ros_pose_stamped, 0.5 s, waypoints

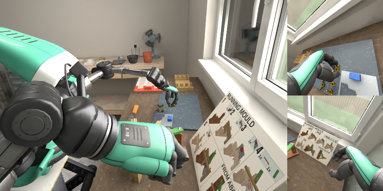R 450 -350 1168, 12 35 -93, 99 0 13, 36, tips 15 21 124, 24 72 125, 6 72 126, -10 41 66, -22 39 60. L 595 329 941, 1 0 -100, -92 -40 -1, 10, tips 15 -32 125, 24 -57 126, 6 -58 126, -10 -42 59, -22 -40 54. Base. Camera 437 -600 1413, 0 92 -40, 100 -2 -6
right_pose: {position: {x: 0.4498, y: -0.3500, z: 1.1677}, orientation: {x: -0.685, y: -0.704, z: -0.168, w: 0.080}}
right_gripper: {position: 0.0360}
right_thumb: {thumb_x: 0.0148, thumb_y: 0.0214, thumb_z: 0.1244}
right_index: {index_x: 0.0243, index_y: 0.0725, index_z: 0.1254}
right_middle: {middle_x: 0.0063, middle_y: 0.0722, middle_z: 0.1255}
right_ring: {ring_x: -0.0098, ring_y: 0.0406, ring_z: 0.0660}
right_little: {little_x: -0.0216, little_y: 0.0387, little_z: 0.0599}
left_pose: {position: {x: 0.5951, y: 0.3295, z: 0.9408}, orientation: {x: -0.836, y: 0.548, z: -0.003, w: 0.004}}
left_gripper: {position: 0.0101}
left_thumb: {thumb_x: 0.0146, thumb_y: -0.0320, thumb_z: 0.1247}
left_index: {index_x: 0.0239, index_y: -0.0566, index_z: 0.1261}
left_middle: {middle_x: 0.0057, middle_y: -0.0576, middle_z: 0.1257}
left_ring: {ring_x: -0.0096, ring_y: -0.0419, ring_z: 0.0589}
left_little: {little_x: -0.0216, little_y: -0.0403, little_z: 0.0536}
base: {forward: 0.0000, left: 0.0000, turn_left: 0.000}

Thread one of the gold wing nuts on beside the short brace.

right_pose: {position: {x: 0.4498, y: -0.3500, z: 1.1675}, orientation: {x: -0.685, y: -0.704, z: -0.168, w: 0.080}}
right_thumb: {thumb_x: 0.0147, thumb_y: 0.0209, thumb_z: 0.1244}
right_index: {index_x: 0.0242, index_y: 0.0725, index_z: 0.1254}
right_middle: {middle_x: 0.0069, middle_y: 0.0725, middle_z: 0.1255}
right_ring: {ring_x: -0.0098, ring_y: 0.0406, ring_z: 0.0667}
right_little: {little_x: -0.0214, little_y: 0.0387, little_z: 0.0599}
left_pose: {position: {x: 0.5918, y: 0.2663, z: 0.9586}, orientation: {x: -0.721, y: 0.692, z: -0.001, w: 0.003}}
left_gripper: {position: 0.0000}
left_thumb: {thumb_x: 0.0156, thumb_y: -0.0390, thumb_z: 0.1229}
left_index: {index_x: 0.0228, index_y: -0.0514, index_z: 0.1243}
left_middle: {middle_x: 0.0062, middle_y: -0.0538, middle_z: 0.1239}
left_ring: {ring_x: -0.0097, ring_y: -0.0419, ring_z: 0.0590}
left_little: {little_x: -0.0207, little_y: -0.0410, little_z: 0.0530}
base: {forward: -0.0001, left: 0.0000, turn_left: 0.000}
